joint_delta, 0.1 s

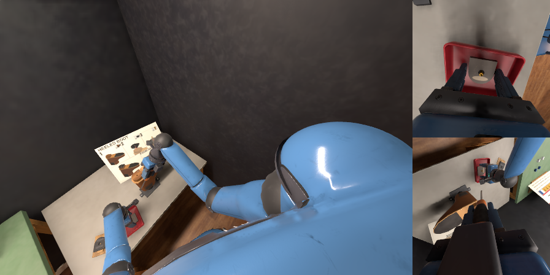R joints -20 18 106 30 -107 -162, 500 49 358, 6 54 -84, -28 82 50, 30. L joints 8 11 61 0 -72 91, 472 269 21, 0 1 -100, -99 -14 0, 63. Torso joints 843. Base. Camera 97 -40 986, 56 -33 -76, -51 -86 0

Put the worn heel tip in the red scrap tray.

R500500501500500500470 L501495519500486499507 B500500500
